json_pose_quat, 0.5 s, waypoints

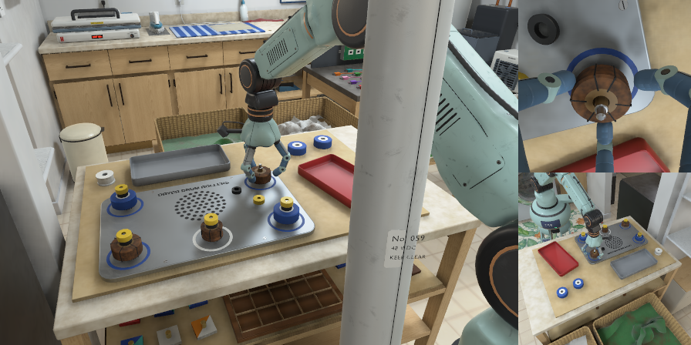R 514 286 45, -1 0 -100, 84 -54 -1, 61, tips 0 -38 140, 33 19 140, -33 19 140. Base. Camera -303 317 524, 86 -3 -50, -4 -100 0
{"arm": {"position": [0.514, 0.286, 0.045], "rotation": [0.002, -0.877, -0.481, 0.002], "gripper": 0.061, "thumb": [0.000, -0.038, 0.140], "index": [0.033, 0.019, 0.140], "middle": [-0.033, 0.019, 0.140]}, "base": [0.000, 0.000, 0.000]}

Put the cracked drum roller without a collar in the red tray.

{"arm": {"position": [0.513, 0.286, 0.042], "rotation": [0.000, -0.877, -0.481, 0.004], "gripper": 0.049, "thumb": [0.000, -0.037, 0.138], "index": [0.026, 0.015, 0.132], "middle": [-0.026, 0.015, 0.133]}, "base": [-0.001, 0.000, 0.000]}
